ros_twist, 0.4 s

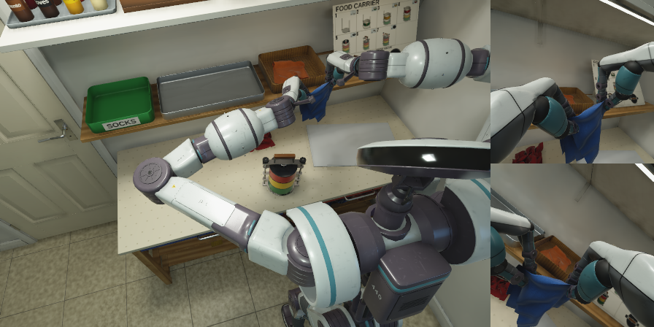R 656 -135 1320, 31 -6 -95, 95 11 30, 0, tips 17 41 154, 30 57 153, 6 63 155. L 636 -37 1281, 23 -69 -68, -95 -1 -32, 0, tips 20 -43 155, 25 -63 155, 5 -63 156. Base. Camera -142 396 2036, 57 -13 -81, -25 -97 -2

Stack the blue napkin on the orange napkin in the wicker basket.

right_twist: {linear: {x: 0.012, y: 0.000, z: -0.005}, angular: {x: 0.17, y: -0.04, z: -0.15}}
right_gripper: {position: 0.000}
right_thumb: {thumb_x: 0.000, thumb_y: 0.000, thumb_z: 0.000}
right_index: {index_x: 0.000, index_y: 0.000, index_z: 0.000}
right_middle: {middle_x: 0.000, middle_y: 0.000, middle_z: 0.000}
left_twist: {linear: {x: 0.030, y: 0.013, z: 0.041}, angular: {x: 0.35, y: -0.03, z: -0.23}}
left_gripper: {position: 0.000}
left_thumb: {thumb_x: 0.000, thumb_y: 0.000, thumb_z: 0.000}
left_index: {index_x: 0.000, index_y: 0.000, index_z: 0.000}
left_middle: {middle_x: 0.000, middle_y: 0.000, middle_z: 0.000}
cmd_vel: {linear: {x: 0.000, y: 0.000}, angular: {z: 0.000}}
